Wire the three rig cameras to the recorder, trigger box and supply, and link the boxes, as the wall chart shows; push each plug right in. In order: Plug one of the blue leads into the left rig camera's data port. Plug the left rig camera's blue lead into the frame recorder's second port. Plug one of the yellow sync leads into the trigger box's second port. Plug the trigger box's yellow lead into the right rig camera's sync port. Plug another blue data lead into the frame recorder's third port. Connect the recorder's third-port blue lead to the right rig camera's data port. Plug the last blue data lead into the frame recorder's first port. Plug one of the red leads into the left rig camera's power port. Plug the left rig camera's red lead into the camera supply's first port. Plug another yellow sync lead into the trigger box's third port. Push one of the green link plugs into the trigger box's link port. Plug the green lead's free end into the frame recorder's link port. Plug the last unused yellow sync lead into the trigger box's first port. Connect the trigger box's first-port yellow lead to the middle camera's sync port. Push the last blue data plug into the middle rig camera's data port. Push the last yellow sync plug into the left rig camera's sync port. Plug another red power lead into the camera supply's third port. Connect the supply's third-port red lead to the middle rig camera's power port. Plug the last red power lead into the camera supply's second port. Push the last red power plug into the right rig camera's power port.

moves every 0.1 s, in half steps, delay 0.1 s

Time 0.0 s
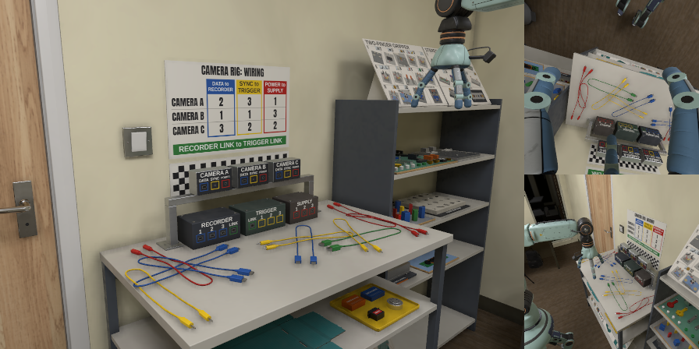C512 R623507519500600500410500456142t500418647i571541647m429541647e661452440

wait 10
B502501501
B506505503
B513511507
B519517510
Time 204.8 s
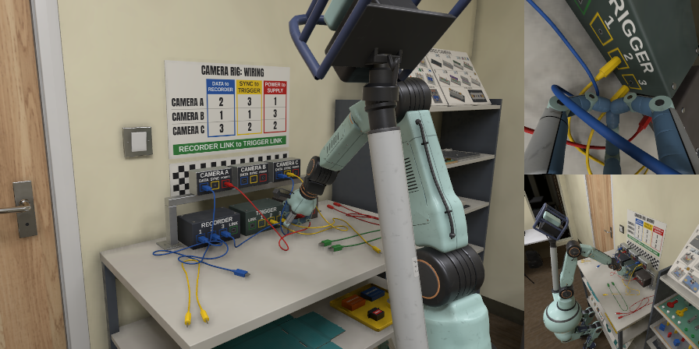C512 R522607563465580549548470583001t500491633i506503631m492506633e576505469

R493498508
Rt500505497i497498498m506495495
R495500504
Rt500506496i496498498m507495494
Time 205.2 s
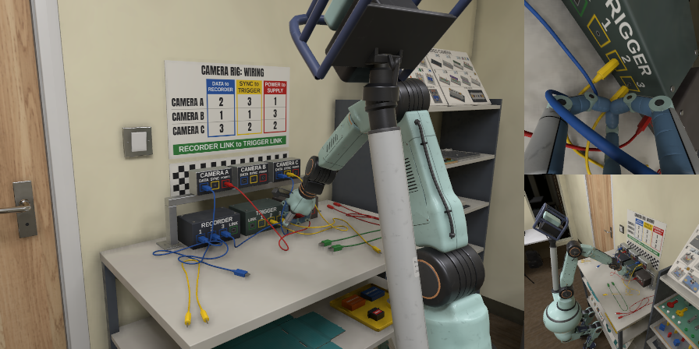C512 R521607564465580549548470583001t500490633i506503630m492506633e576505470

hold
hold
R495498504t500507496i495498497m508494493
R492498507t500508495i494497496m510494492
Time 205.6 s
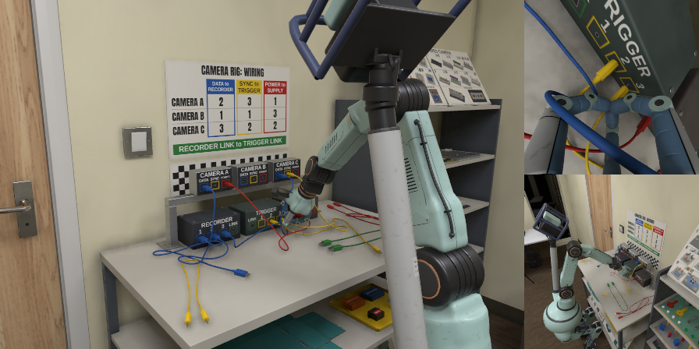C512 R520606564465580549548470583001t500490633i506503630m492506633e575505470

R490498510m510493492
R490498513
R488498516
R486500517
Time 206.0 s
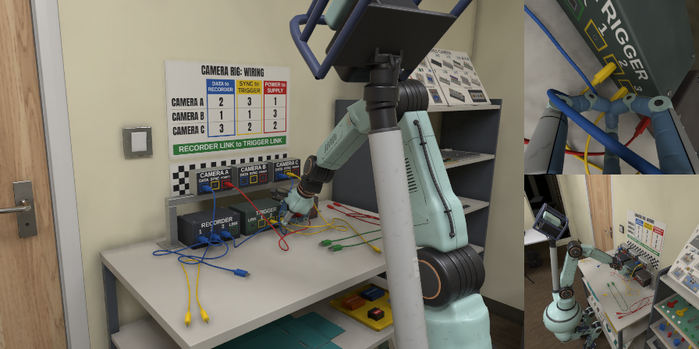C512 R520606565465580549548470583001t500490633i505503630m491505633e575506471

R486502517
R488500516
R488500516
hold
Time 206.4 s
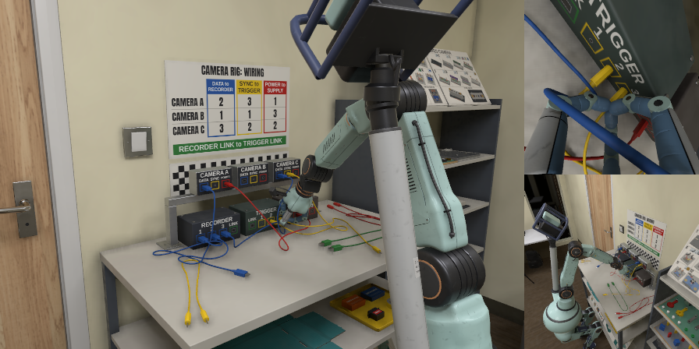C512 R519606566465580549548470583001t500490633i504502629m490505633e574506472

hold
R494502510
R498502503
R500502500
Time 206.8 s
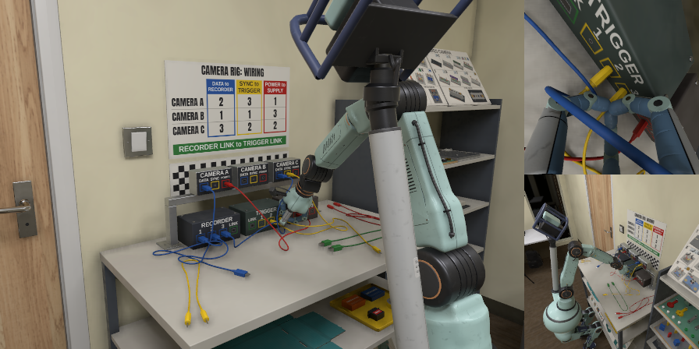C512 R519606566465580549547470583001t500490633i504502629m490505634e574506472

R503502499
R504502498t500505496i499499498m507496494
R504500498t500498498i505503501m500500497
R505498496t500493500i509505503m494503499
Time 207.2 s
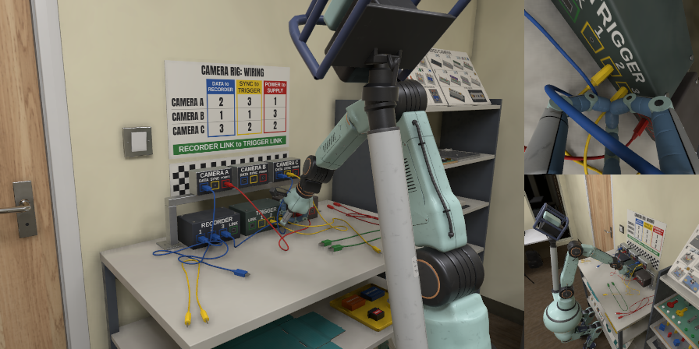C512 R519606566465580549548470583001t500491633i505503630m492506633e575506471

R506494494t500492500i509505503m493503500
R504488493t500493501
R505480491
R507474492
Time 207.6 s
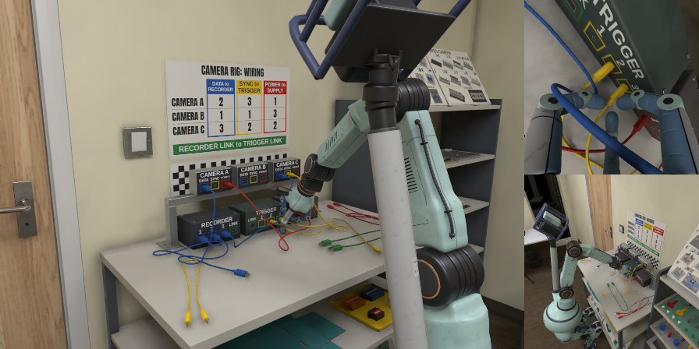C512 R520604565465580549548470583018t500482633i514508633m485509633e576505470

R508472493t500501500
R505482496
hold
R500500500
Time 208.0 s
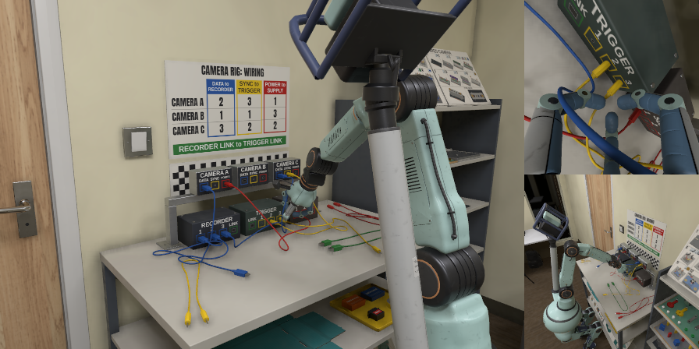C512 R521600563465580549548470583018t500483633i515509633m485509633e578504466

hold
R501498498
R508496491
R519492479
R534486464
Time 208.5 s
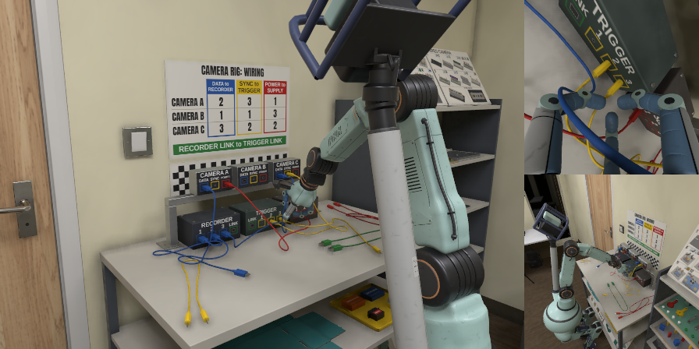C512 R522599563465580549548470583018t500483633i515509633m485509633e578503465

R544482456499498497500
R544482458496488491500
R544482467493476484500
R540484479490462478500
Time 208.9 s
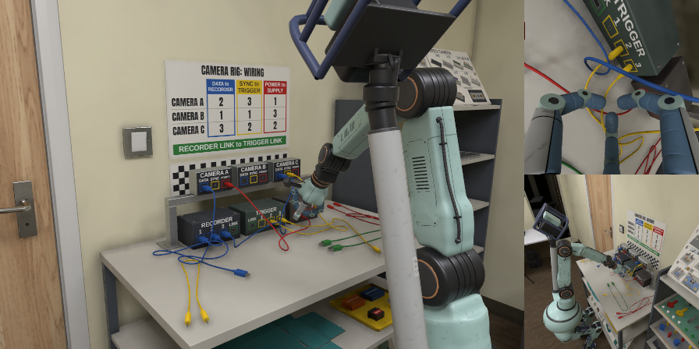C512 R530596554466581547544469585018t500483633i515509633m485509633e584500455

R537486487487450474500
R537488491486444476500
R536488493484440479500
R536488493485438487500
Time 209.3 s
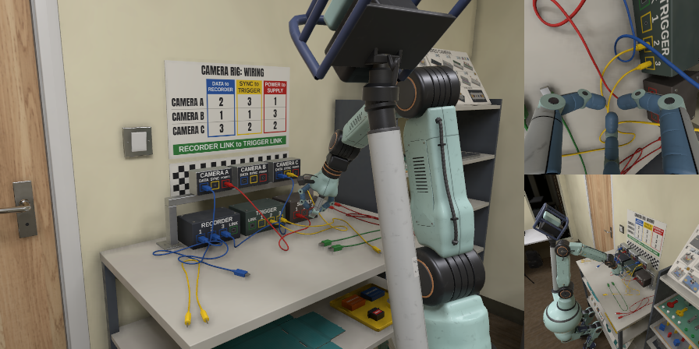C512 R539592549467590528507472596018t500483633i515509633m485509633e583500455

R537492491486438492500
R537502491487438499500
R537508491488438505500
R537512491490438510500
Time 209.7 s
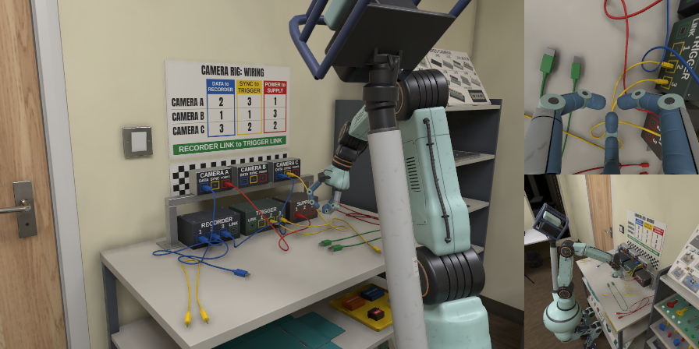C512 R547591546464593503462482591018t500483633i515509633m485509633e582502463

R535514490491438516500
R534514492494440519500
R534516492494446522500
R527522492495458520500
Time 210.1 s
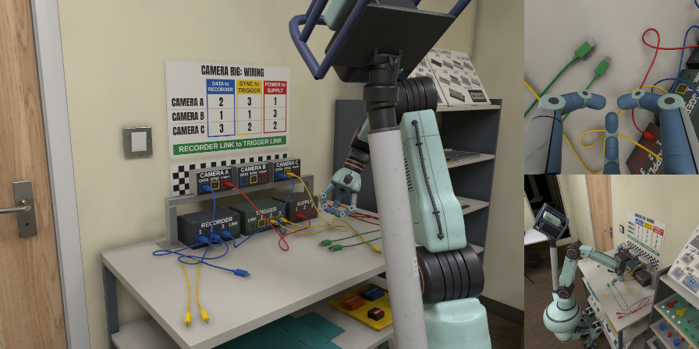C512 R555593544458589480427480565018t500483633i515509633m485509633e582506474

R518528496497470517500
R508528498500484509500
R503520499
R501510498
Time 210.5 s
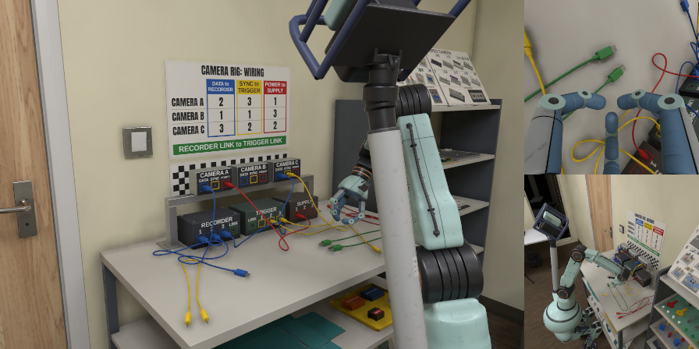C512 R559599542454583468417472547018t500483633i515509633m485509633e583509483

R500504500
hold
hold
R494506494500498500500
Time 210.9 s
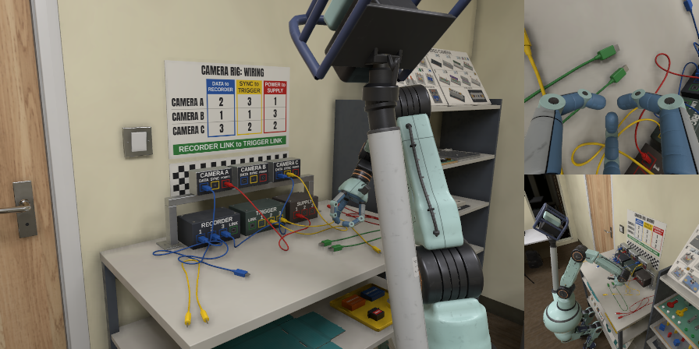C512 R559600542454583468417472547018t500483633i515509633m485509633e583509484

R487514486500496500500
R478526478501496498500
R472532473501494498500
R475534475500494500500
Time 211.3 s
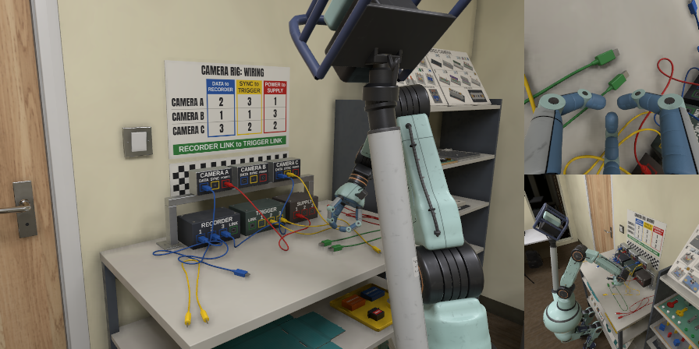C512 R555604539455583467415472545018t500483633i515509633m485509633e582509483

R480534479
R486530488
R492524493
R499516497
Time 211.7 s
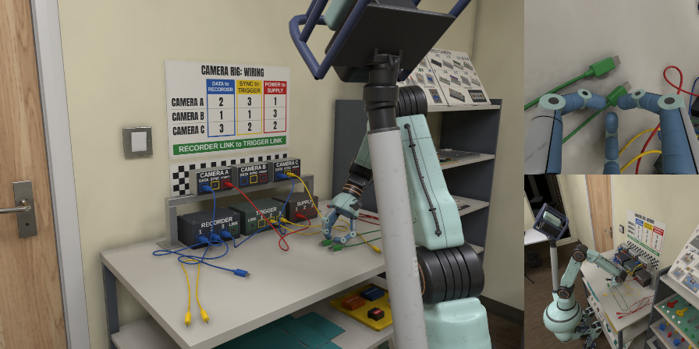C512 R551611535456583466414472543018t500483633i515509633m485509633e581510483

R500508500
hold
R500504500m500499500
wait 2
Rt500505500m504497500
hold
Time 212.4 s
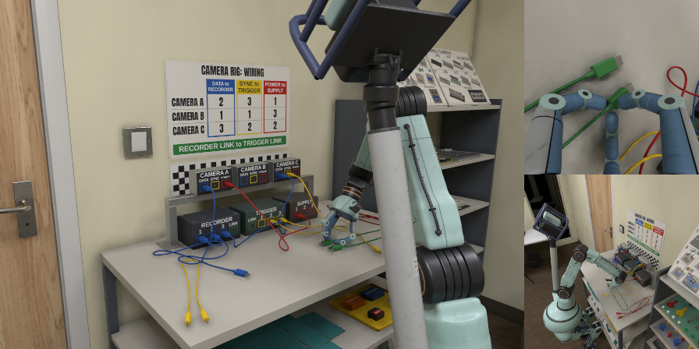C512 R551612534456583466414472543018t500483632i515509633m485509633e581510484

Rm504497500
Rt500504500m504497500
Rt500504500m504497500
R500502500t500500499i499499500m501499499
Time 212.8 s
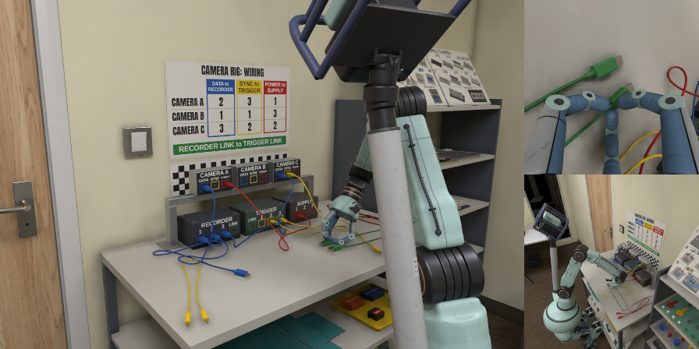C512 R551612535456583466414472543011t500489633i515509633m490506633e581510484

Rt500501498i495497497m503497496
Rt500503498i493496497m506496496
hold
R500504500
R500506500t500503498
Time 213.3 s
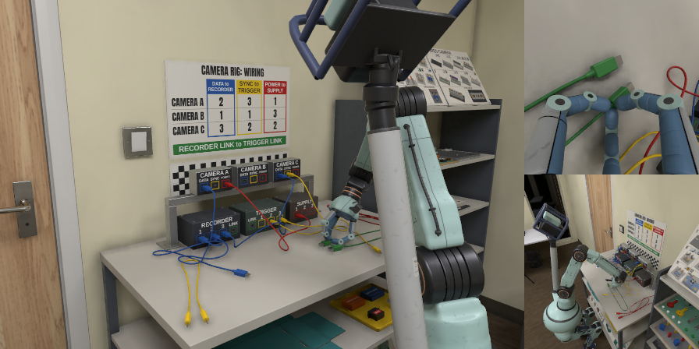C512 R551612535456583466414472543007t500490632i513507631m491505633e581510484

R500508500
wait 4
R500506500
R500502500
R500496500
R500488500
R501478498t500504498i496498499m506497496
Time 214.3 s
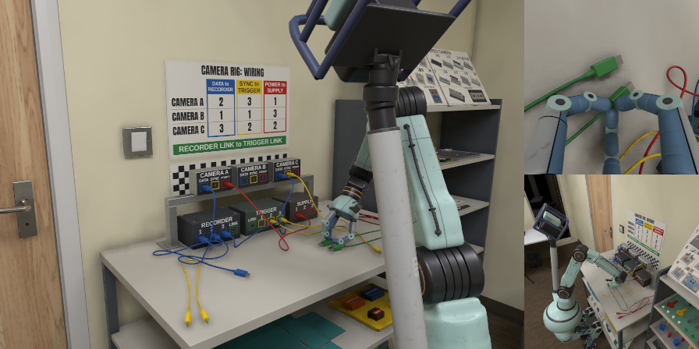C512 R551612535456583466414472543007t500490632i512507631m491505633e581510484

R500468500i498499499m505497496
R500468500
R500476500
R500484500
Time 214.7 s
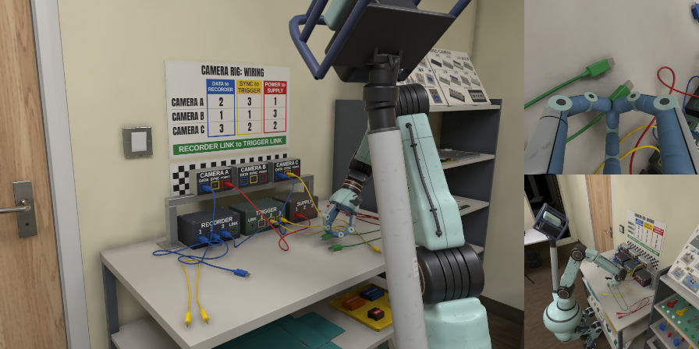C512 R551607535456583466414472543004t500490632i509505630m492506633e581509481

hold
hold
hold
R500488500
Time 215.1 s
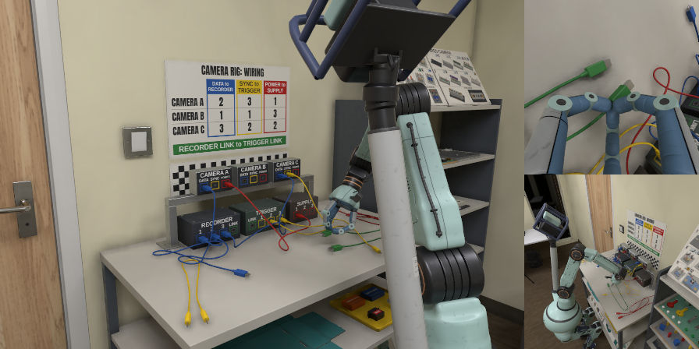C512 R551604534456583466414472543004t500491632i509505630m492506633e581508480

R497474501499502497500
R493462501500508488500
R484456500497516477500
R475452500496528466500
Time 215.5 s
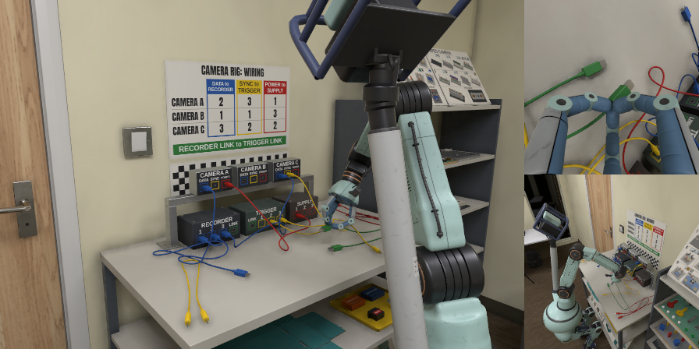C512 R551599535458584467414475545004t500491632i509505629m492506633e581507477

R466454499499538458500t500504498i498499500m505495496
R462454499504544456500t500504497
R461452501509548459500t500505497i497499499m506494495
R458454501516550463500m507494495
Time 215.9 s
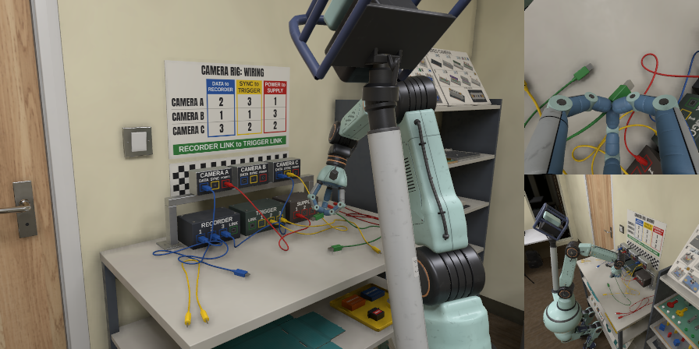C512 R545591535474593473423497563003t500491633i509505630m492506633e579504469

R453458501522552469500i499499500m506495495
R445470499527552476500t500504498i500500501m505495496
R436482498532554484500
R429492499536554493500
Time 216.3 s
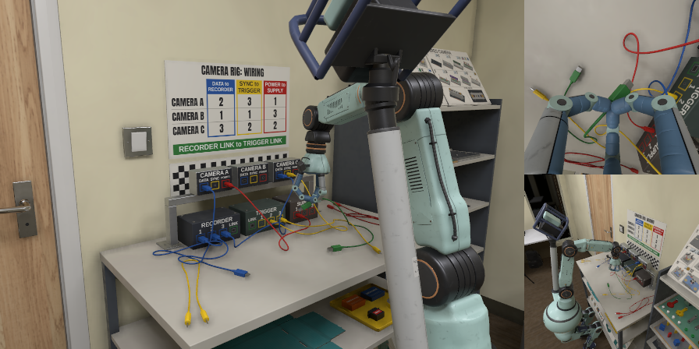C512 R535581536495600495456502590002t500491633i507504629m493506633e580503463

R428502501539554504500m506495495
R433516501539552517500t500505497i499499500m506494495
R438532499537550528500i498499499m507494494
R447548500531544538500t500506496
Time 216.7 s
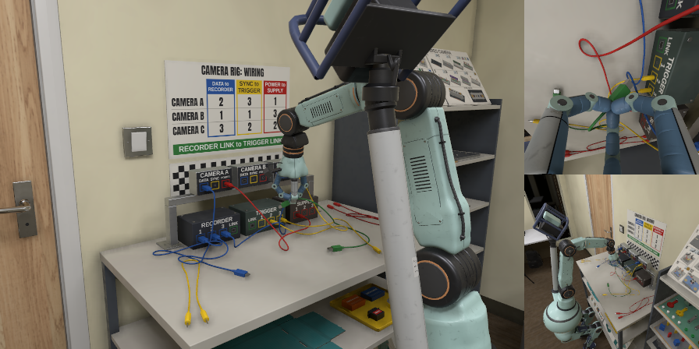C512 R519581537498597525495475597002t500491633i507504630m493506633e580502460

R453558498525538549500
R459560500518530554500i498499499
R462560502511524554500
R469552506504516541500
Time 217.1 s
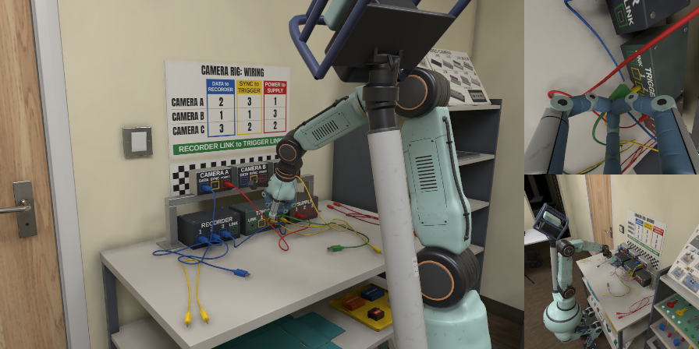C512 R508592537479586546533462586001t500491633i507504629m493507633e582501458

R476542510500510528500
R483534513499504513500
R488528516t500505497i499499500m506494495
R492520514t500504497
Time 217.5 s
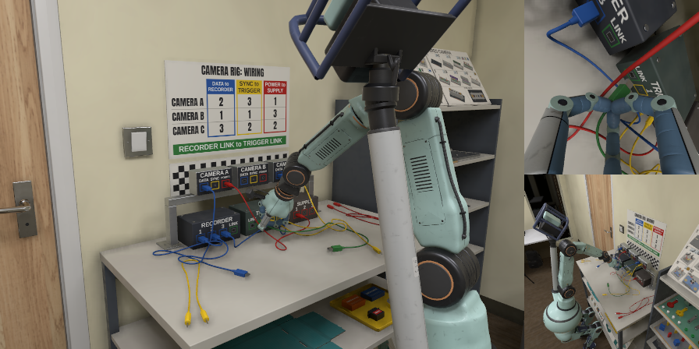C512 R502601539465579550547469582001t500492633i507504629m493507633e579502461

R495512509
R497506505i499500500
hold
hold
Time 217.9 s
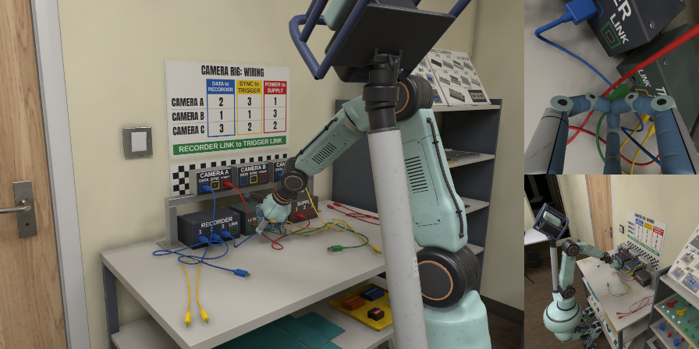C512 R500605541464579550547469583001t500491633i507504630m493507634e576503463

hold
R496502507499508497500
R490504513498514495500
R490504513498512496500
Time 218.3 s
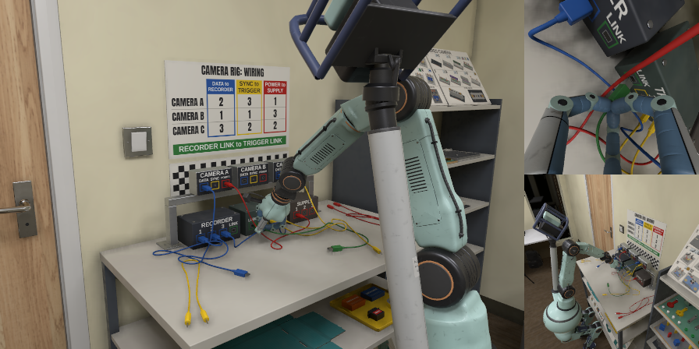C512 R499605542467580551550469581001t500491633i507504630m493507634e575504464

R495502509499508497500
R500502504
R500504504
R502506505
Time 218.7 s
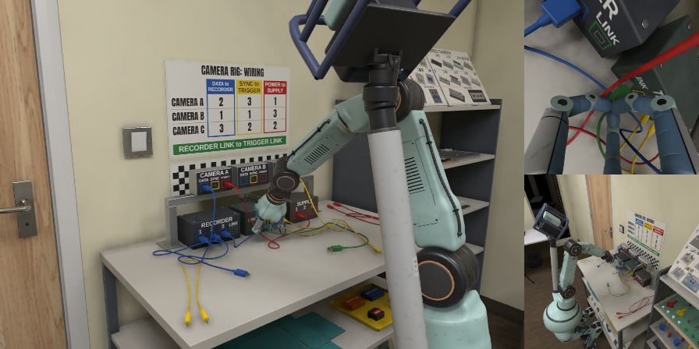C512 R498606544471581552554469578001t500491633i507504630m493507634e572505466

R500506504
R500504504
R497500505
R495498504
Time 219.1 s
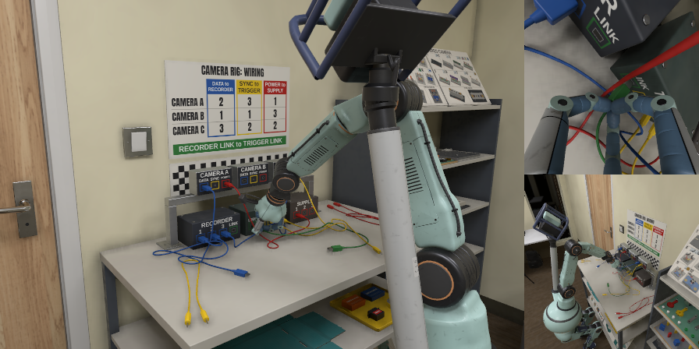C512 R498606545471581552554469578001t500491633i507504630m493507634e572505467

R494500506
R494500506t500505497i499499500m507494495
Rt500506496i498499499m507493494
Rm508493494
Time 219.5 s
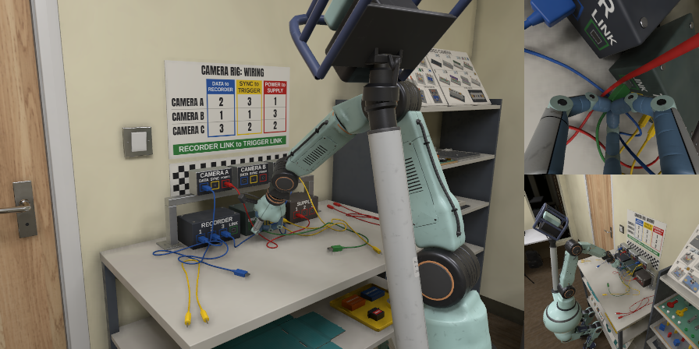C512 R498606546471581552553469578001t500491633i507504629m493506634e571506467

hold
Rt500507496i497498499m509493493
R493498508t500508495i496498498m510492492
R490498510i496498497
R489498512m511492491
R488498514
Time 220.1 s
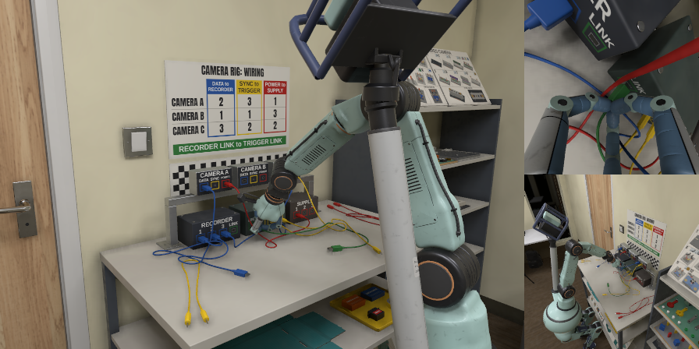C512 R497606546471581552553469578001t500491633i506504629m493506634e571506468

R487500515
R485502519
hold
hold
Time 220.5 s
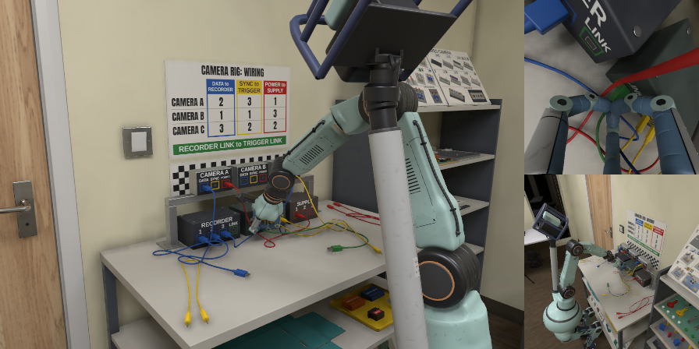C512 R496606547472581552553469579001t500491633i506503629m493506634e570506469

hold
R494498506
R499498502
R501500498
R502500497
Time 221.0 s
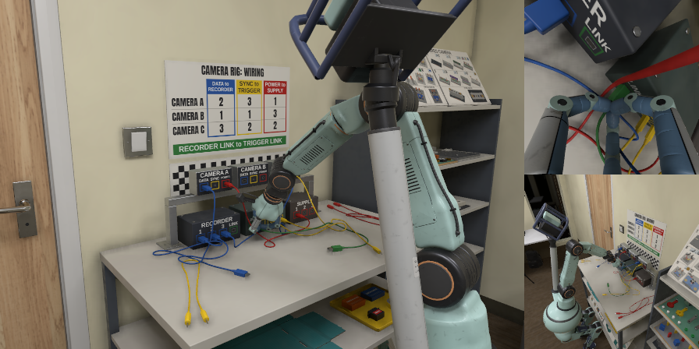C512 R496606547471581552553469579001t500491633i506503629m493506634e570506468

R505500496t500504496i499499499m506494494
R505498496t500497498i504502501m498498497
R506496494t500492500i508505503m492501499
R504494493t500491500m491502499
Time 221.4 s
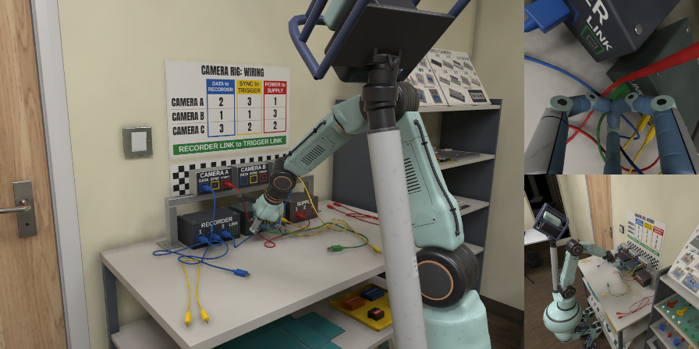C512 R497606547471581552554469578002t500491632i507504629m493507633e571506468

R504488493t500494501
R507480492m497502500
R508474491
R507472492
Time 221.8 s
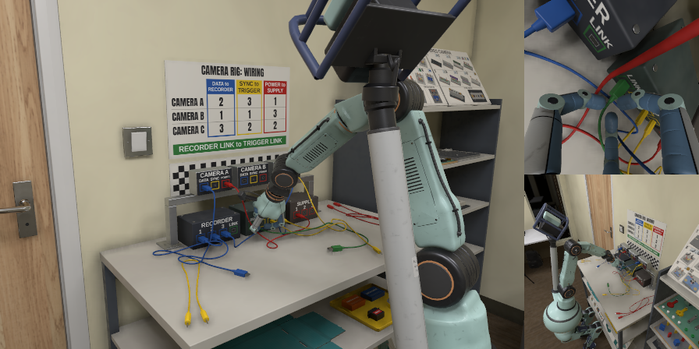C512 R498603545471580552554469578018t500483633i514508632m485508632e573505466

R503482495
R501494498
hold
hold
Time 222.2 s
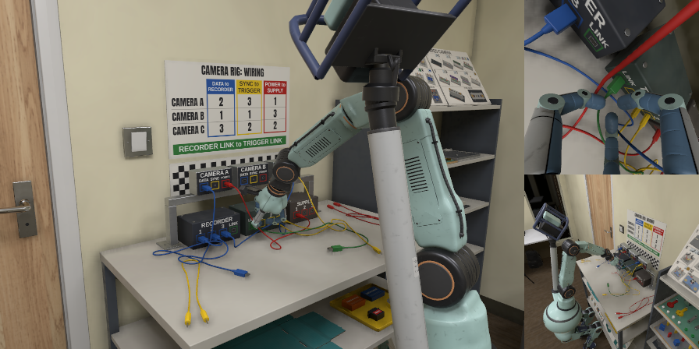C512 R499599544471581552554469578019t500482633i515509632m485509632e575504464

R508490493
R515480486498500499500
R527466476498500496500
R542462471497498489500
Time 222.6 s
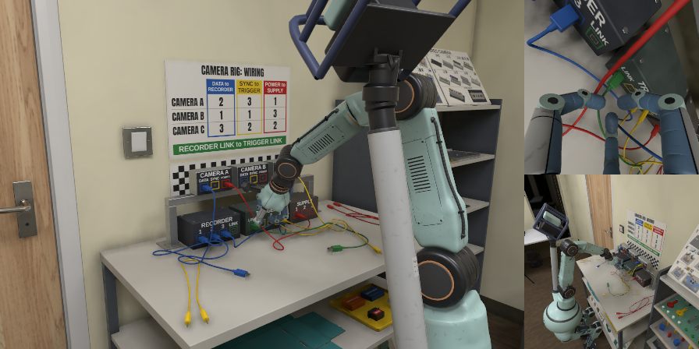C512 R501597542471581552554469579019t500482633i515509632m485509632e577503462

R556466474494490474500
R565476482487482458500
R571486488478476450500m501500500
R578490489468468452500
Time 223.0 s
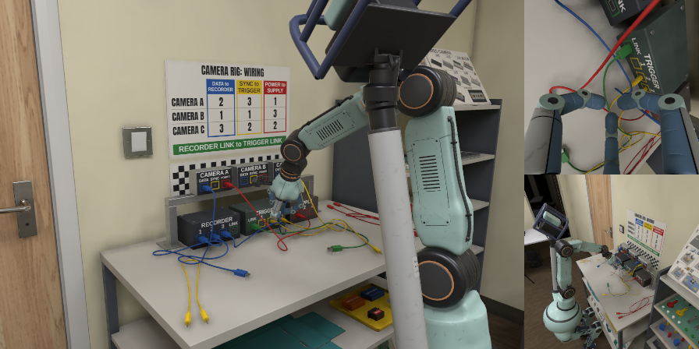C512 R514590536486589544538464585019t500482633i515509632m485509632e584500456

R585492488460460461500
R588496490455454474500
R588500490455450490500
R588502490458446506500
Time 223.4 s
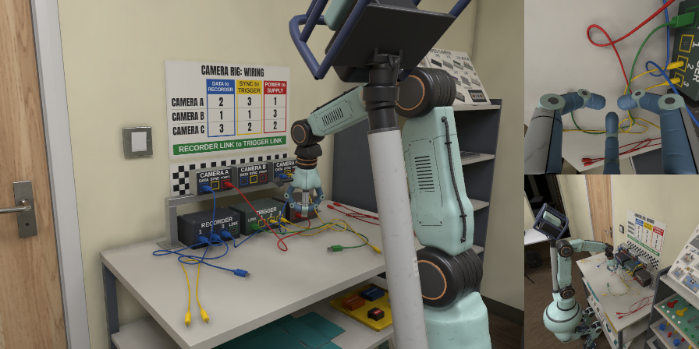C512 R533589533499599513501487599018t500482633i515509632m485509632e583501456

R587504489466446520500
R584508490473446531500
R577514491484450539500
R572522490495452545500
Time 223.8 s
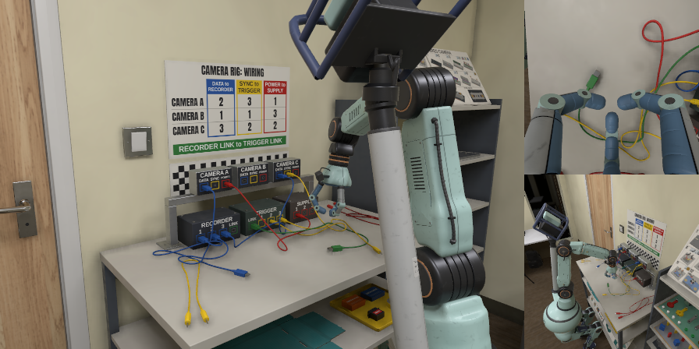C512 R551590530481597487462505592018t500482633i515509632m486509632e583501457

R568524490507456548500
R562524492516462546500
R548526493517470535500
R532530495514480524500
